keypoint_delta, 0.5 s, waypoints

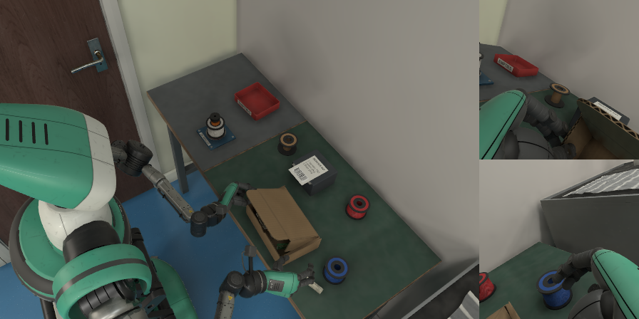R 174 1112 444, 47 56 69, 87 -14 -48, 55, tips 15 12 125, 24 82 126, 6 82 125, -10 40 66, -22 39 60. L 64 1136 681, 89 44 14, 5 21 -98, 0, tips 20 -39 124, 25 -56 127, 7 -50 125, -10 -43 56, -22 -42 51. Base. Camera 1235, 1 81 59, 100 -1 0

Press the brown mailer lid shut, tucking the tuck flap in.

R597472528392513493436550522t500492500i500507500m500507500r500500500l500500500 L502501500498501498499501498t501489496i498509497m500502499r500500499l500500500 B500500500
